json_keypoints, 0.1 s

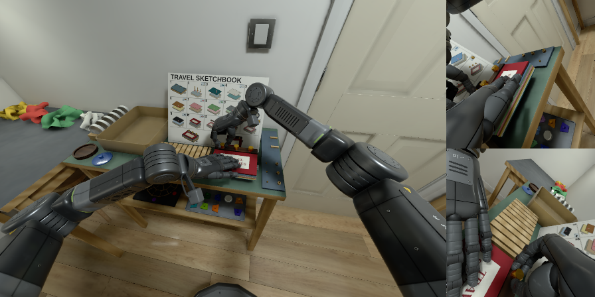R 603 42 877, 0 5 -100, 6 100 5, 10, tips 14 34 123, 24 58 125, 6 59 125, -10 40 62, -21 40 56. L 454 56 832, 9 -8 -99, -67 73 -12, 30, tips 56 -104 75, 27 -143 96, 5 -153 102, -18 -145 98, -40 -123 85. Base. Head 4 33. Camera 172 8 1258, 73 6 -68, 7 -100 -1
{"right": {"points": [602.8, 36.4, 996.6, 602.0, 27.5, 876.0, 603.7, 57.1, 877.5], "thumb": [14.1, 34.0, 123.4], "index": [24.0, 58.4, 125.1], "middle": [5.5, 58.9, 124.7], "ring": [-9.8, 40.2, 62.0], "little": [-20.8, 39.7, 55.7]}, "left": {"points": [442.9, 65.5, 950.8, 436.8, 73.9, 828.7, 470.3, 37.4, 834.7], "thumb": [55.9, -103.5, 74.9], "index": [27.1, -143.3, 96.5], "middle": [4.6, -153.4, 101.9], "ring": [-18.0, -145.0, 97.6], "little": [-39.7, -122.7, 85.0]}, "base": [0.0, 0.0, 0.000], "head": [0.068, 0.571]}

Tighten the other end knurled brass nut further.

{"right": {"points": [604.1, 36.4, 996.5, 599.6, 33.1, 876.2, 608.6, 51.0, 877.1], "thumb": [18.0, 55.0, 115.7], "index": [21.2, 47.1, 120.8], "middle": [5.3, 47.7, 119.9], "ring": [-9.8, 40.2, 59.1], "little": [-20.3, 39.2, 54.3]}, "left": {"points": [446.9, 62.4, 941.2, 439.5, 70.6, 820.5, 463.0, 45.2, 822.3], "thumb": [56.0, -103.9, 75.2], "index": [27.2, -143.2, 96.5], "middle": [5.2, -131.8, 120.5], "ring": [-17.9, -144.4, 98.2], "little": [-40.0, -122.0, 85.6]}}
